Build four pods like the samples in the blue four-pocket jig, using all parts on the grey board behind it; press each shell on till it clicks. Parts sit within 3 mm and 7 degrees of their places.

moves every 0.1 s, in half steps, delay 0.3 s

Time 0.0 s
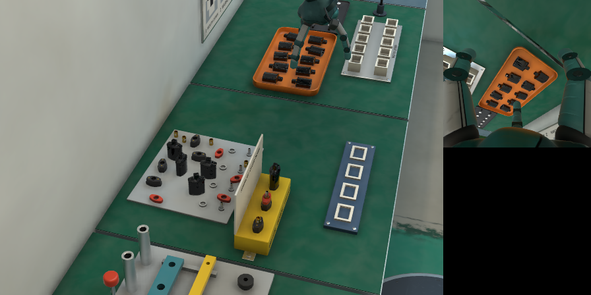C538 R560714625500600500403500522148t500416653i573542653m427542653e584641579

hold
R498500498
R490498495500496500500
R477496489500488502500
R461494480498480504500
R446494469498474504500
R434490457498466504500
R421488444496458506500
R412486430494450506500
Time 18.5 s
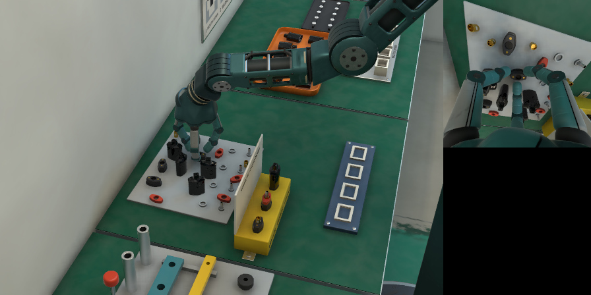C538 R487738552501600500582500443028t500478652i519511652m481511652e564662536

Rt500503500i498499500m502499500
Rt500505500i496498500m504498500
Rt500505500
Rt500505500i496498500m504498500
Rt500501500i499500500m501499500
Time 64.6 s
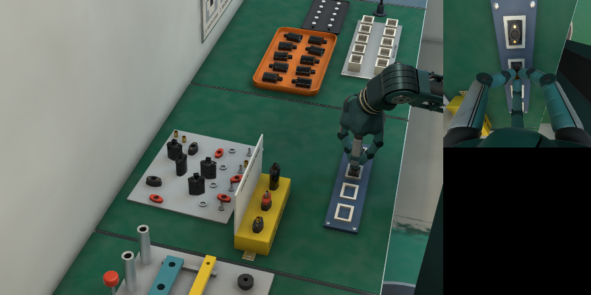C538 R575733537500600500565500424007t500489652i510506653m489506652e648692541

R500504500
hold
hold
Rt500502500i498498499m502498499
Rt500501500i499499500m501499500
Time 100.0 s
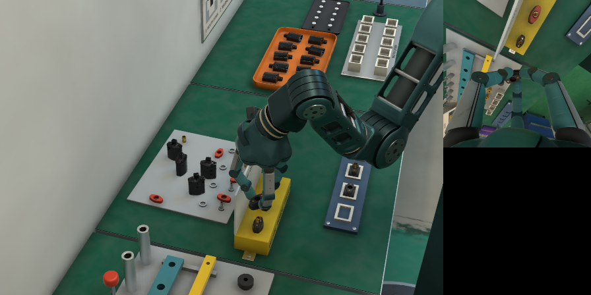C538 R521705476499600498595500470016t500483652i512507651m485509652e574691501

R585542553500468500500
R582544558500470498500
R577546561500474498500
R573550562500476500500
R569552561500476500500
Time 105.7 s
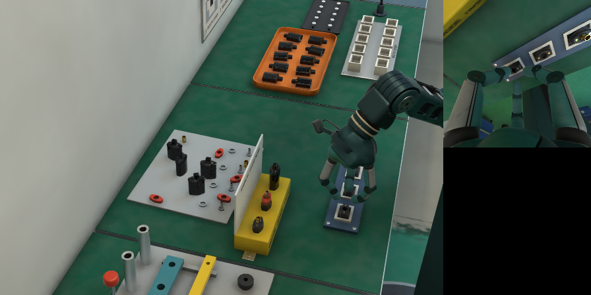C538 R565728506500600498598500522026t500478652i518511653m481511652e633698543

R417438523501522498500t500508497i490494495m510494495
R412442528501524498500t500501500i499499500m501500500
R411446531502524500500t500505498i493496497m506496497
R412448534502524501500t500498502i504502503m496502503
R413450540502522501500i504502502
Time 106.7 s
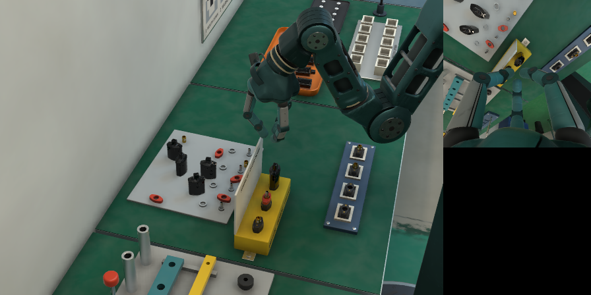C538 R523699521501600498599499484013t500485653i513507652m487507652e582695525

R420476567500516502500
R423482573500514502500
R427492578502512501500
R430502582502512501500
R434518581500510502500
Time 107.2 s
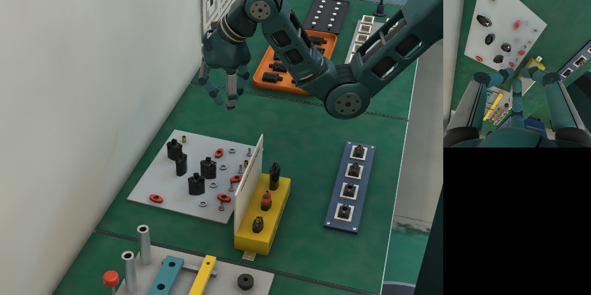C538 R501692537501600499595499469014t500485653i513508652m487508652e562684531

R439534579501508504500
R448554573
R462574561500502502500
R474586544500502502500
R485584524
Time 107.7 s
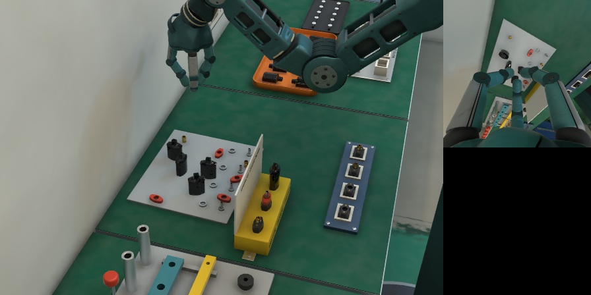C538 R484696559501600500592499460014t500485653i513508652m487508652e553675541

R494572510
R499554502
R500534498
R500514498
hold
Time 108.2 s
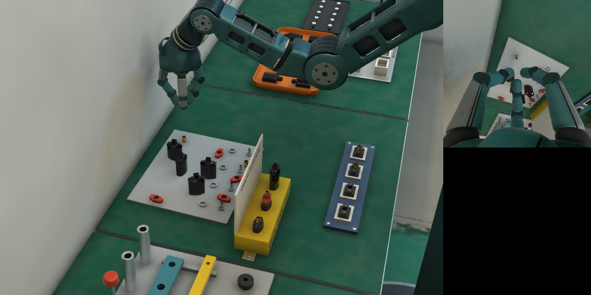C538 R478715567501600499591499459014t500485653i513508652m487508652e555676545

hold
R502502500
R502510500e502510500
R500522500e502524500
R500532500e500534500
R500528500e500532500
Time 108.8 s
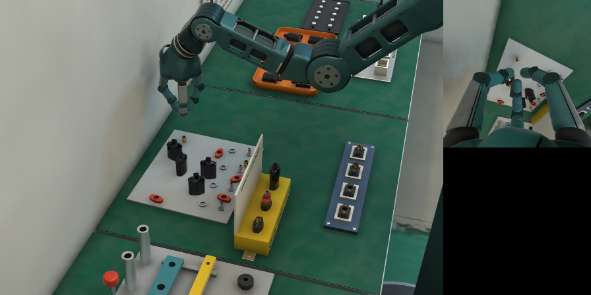C538 R478718567500600500591500459014t500485653i513508652m487508652e556677545

R500516500
R500504500
hold
hold
hold
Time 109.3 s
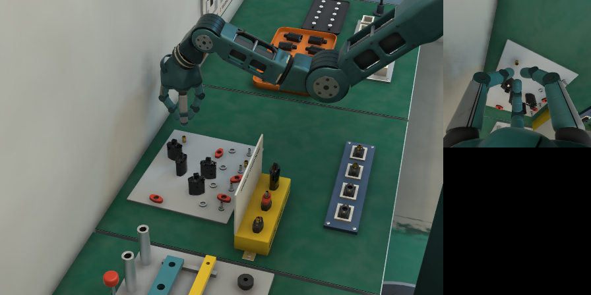C538 R478725567500600500591500459014t500485653i513508652m487508652e556684545

R500506500
R500514500
R500522500
R498528500
R500536500
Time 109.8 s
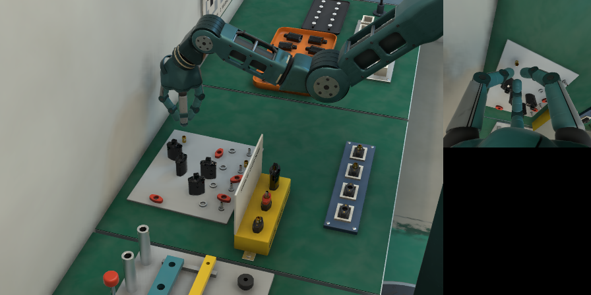C538 R478725567500600500591500459014t500485653i513508652m487508652e556684545

R500540500
R500536500
R500530500
R500522500
R500514500
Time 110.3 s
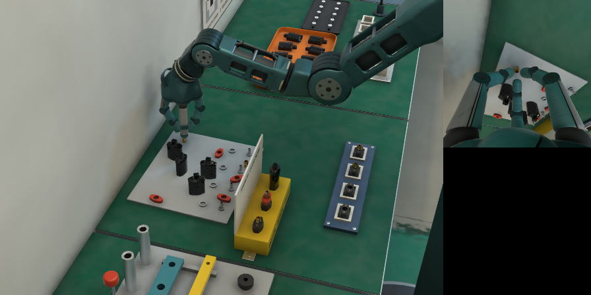C538 R478734567501600500591499459014t500485653i513508652m487508652e557685545

R500508500
hold
hold
Rt500503500i498499500m502499500
Rt500505500i496498500m504498500
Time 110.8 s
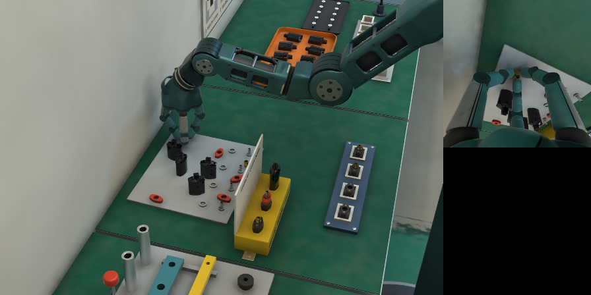C538 R478739567500600500591500459014t500485653i513508652m487508652e558685545

Rt500506500
Rt500506500i495497500m504498500
Rt500502499i498499499m502499499
Rt500502498i496498498m504498498
Ri496498497
hold
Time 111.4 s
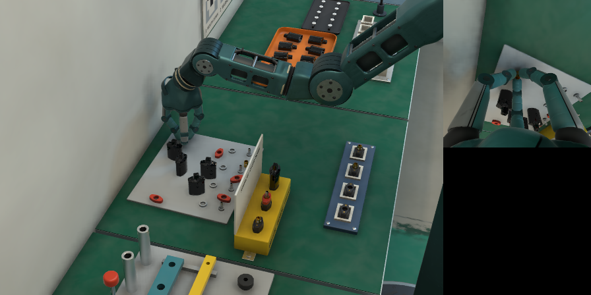C538 R478739567500600500591500459007t500490654i511506653m489506653e558685545

hold
R504484501
R512470499
R535464491
R560468485
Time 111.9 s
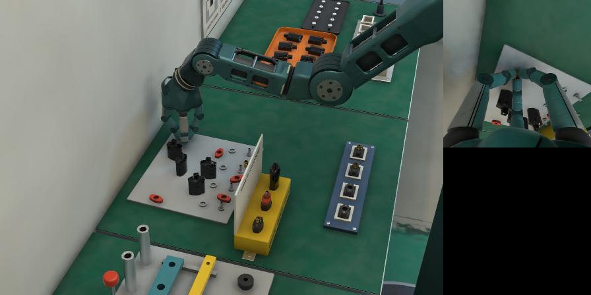C538 R478739567500600500591500459007t500489653i510506652m490506653e558685545

R583472477
R598478471
R602482464
R601486460500498498500
R600490454
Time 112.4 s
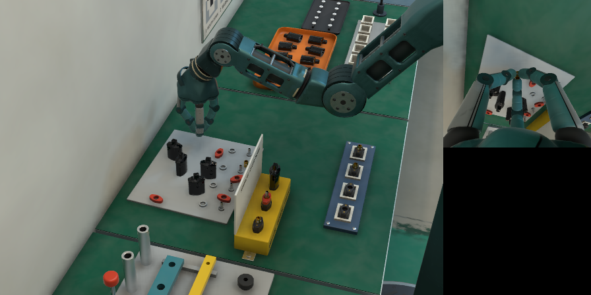C538 R490731564500600500591500459007t500489652i510506652m490506653e567693542

R597492449500498498500
R596492445500498498500i498499499
R593494442500498498500
R589498436500498498500
R586500431500498498500
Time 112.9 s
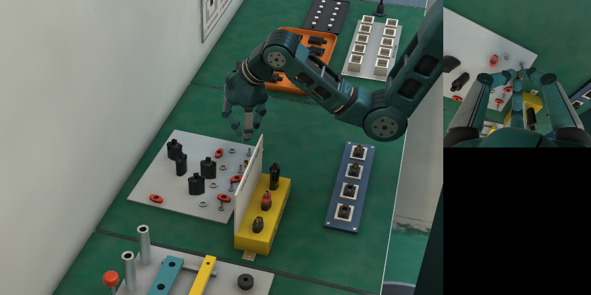C538 R519726552499600500592501460007t500489652i510506652m490506653e593705534

R582500426500496498500
R580502424500496498500
R575504421500496498500
R570506417
R565510414500496498500
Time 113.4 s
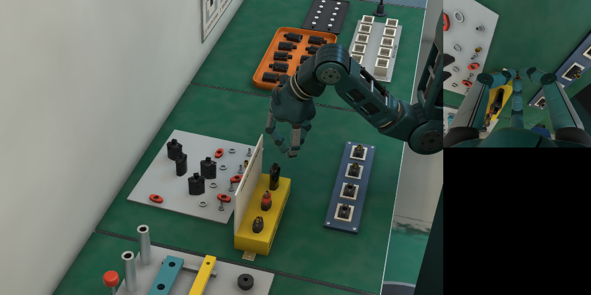C538 R540726536499600500593501462007t500489652i511506652m490506653e610707531

R561514415
R550518421498496499500
R541522432
R526524454
R514524474
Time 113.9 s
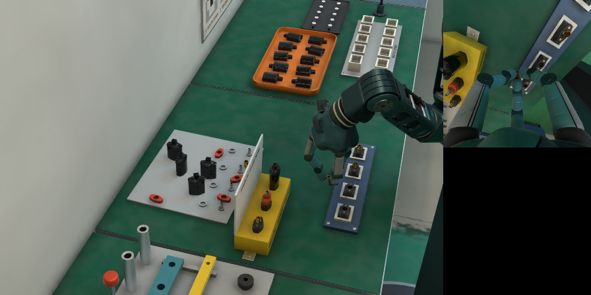C538 R558728514499600501594501465007t500489652i511506652m490506653e622707536

R505516488
hold
hold
hold
hold
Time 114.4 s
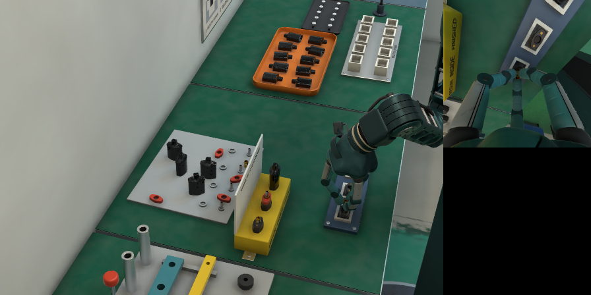C538 R564733503500600500594500466007t500489652i511506652m490506653e622707539

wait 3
R500502500
R500504500
R500508500
hold
R500506500
hold
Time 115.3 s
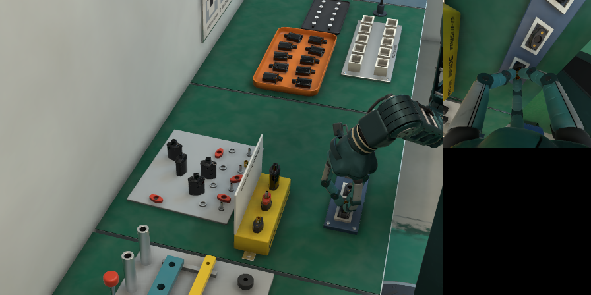C538 R564734503500600500594500466007t500489652i511506652m490506653e622707539

hold
R500500500
hold
Rt500501499m503498498
Rt500501500i499500500m501499500
Rt500499500i501500500m499500500
Rt500499500i501501500m498501500
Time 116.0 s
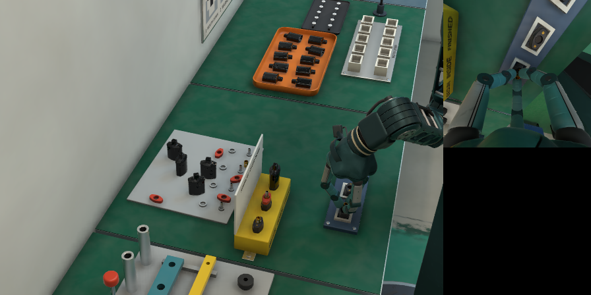C538 R564735503500600500594500466007t500489652i511506652m490506653e622707540

Rt500498500i502501500m498501500
Rt500497500i503502500m497501500
Rt500497500
Rt500497500m498501500
hold
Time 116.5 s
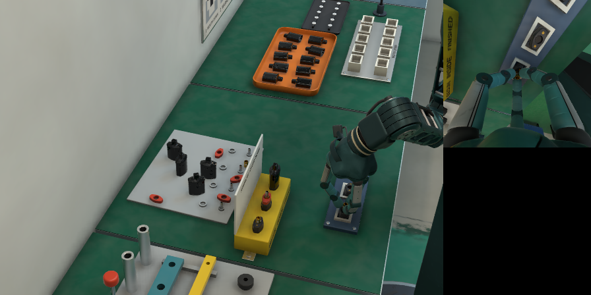C538 R564735503500600500594500466010t500487653i512507653m488507653e622707540

hold
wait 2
R500488500
R500478500
R500482500
R500494500
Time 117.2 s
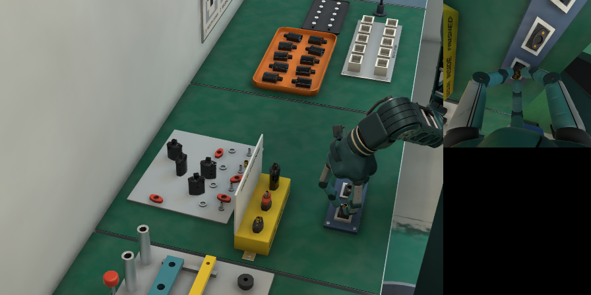C538 R564735503500600500594500466016t500484653i514508653m486508652e622707540

hold
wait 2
Rt500490503i508505503m491505503
Rt500469506i527516506m472516506
Rt500452504i546527503m453527503
Rt500447498i550529497m450529497
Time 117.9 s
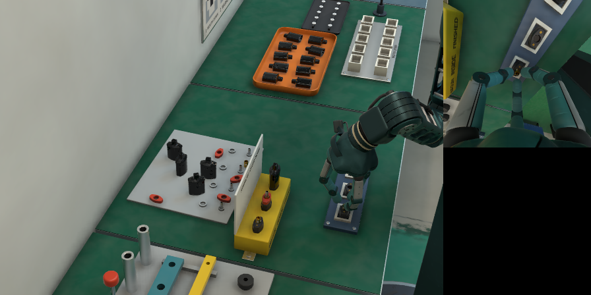C538 R564732503500600500594500466016t500484653i514508653m486508653e621707538

Rt500462495i536521494
Rt500477494
hold
hold
hold
